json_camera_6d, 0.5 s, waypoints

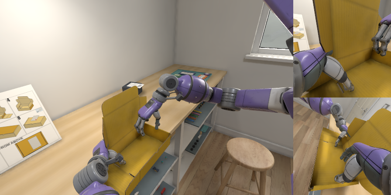R 13 141 670, 5 89 45, -89 24 -39, 56, tips 15 11 125, 23 82 126, 6 83 125, -10 41 65. L -127 229 638, 38 42 82, 58 59 -57, 88, tips 20 7 122, 21 -96 125, 4 -96 125, -12 -96 122. Base. Camera 516, -4 -89 -45
{"right": {"position": [0.013, 0.141, 0.670], "rotation": [0.452, 0.383, -0.805, -0.891, 0.241, -0.386], "gripper": 0.056, "thumb": [0.015, 0.011, 0.125], "index": [0.023, 0.082, 0.126], "middle": [0.006, 0.083, 0.125], "ring": [-0.010, 0.041, 0.065]}, "left": {"position": [-0.127, 0.229, 0.638], "rotation": [0.723, -0.691, 0.023, 0.579, 0.587, -0.566], "gripper": 0.088, "thumb": [0.020, 0.007, 0.122], "index": [0.021, -0.096, 0.125], "middle": [0.004, -0.096, 0.125], "ring": [-0.012, -0.096, 0.122]}, "base": [0.000, 0.000, 0.000]}

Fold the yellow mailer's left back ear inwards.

{"right": {"position": [-0.002, 0.205, 0.694], "rotation": [0.322, 0.415, -0.851, -0.946, 0.179, -0.270], "gripper": 0.058, "thumb": [0.015, 0.010, 0.125], "index": [0.023, 0.083, 0.126], "middle": [0.006, 0.083, 0.126], "ring": [-0.010, 0.040, 0.066]}, "left": {"position": [-0.122, 0.244, 0.647], "rotation": [0.729, -0.684, 0.026, 0.581, 0.599, -0.552], "gripper": 0.093, "thumb": [0.011, 0.013, 0.120], "index": [0.021, -0.096, 0.125], "middle": [0.004, -0.095, 0.125], "ring": [-0.012, -0.096, 0.122]}, "base": [0.000, 0.000, 0.000]}
